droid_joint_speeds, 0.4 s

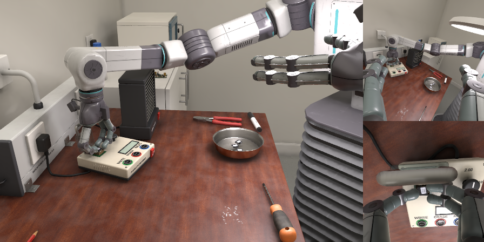R joints 74 35 -37 46 -132 96 -30, 725 -412 53, 0 0 -100, -89 -45 0, 11, tips 0 -16 129, 12 13 130, -12 13 130. L joints 58 25 -13 100 119 -84 59, 588 69 384, -19 -98 -7, -97 17 20, 126, tips 0 75 145, 12 -74 147, -12 -74 147. Torso joints 181. Camera 1053 354 508, -57 -71 -42, -78 63 -1

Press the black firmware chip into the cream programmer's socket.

[0.01, -0.01, 0.00, -0.02, 0.00, -0.01, -0.01, 1.00, 0.000, 0.000, 0.000, 0.000, 0.000, 0.000, 0.000, 0.000, 0.000, 0.00, 0.00, 0.00, 0.00, 0.00, 0.00, 0.00, 0.00, 0.000, 0.000, 0.000, 0.000, 0.000, 0.000, 0.000, 0.000, 0.000, 0.000]
